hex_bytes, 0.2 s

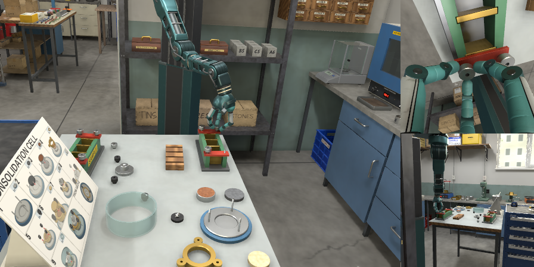R 115 605 1387, -17 98 11, -80 -20 56, 28, tips 0 -23 150, 17 10 151, -21 12 152. Base. Camera 1538, 3 42 91, 100 -7 0

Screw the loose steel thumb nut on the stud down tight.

7F87F68027F780B7D4D04800800800800800800800800800800800800
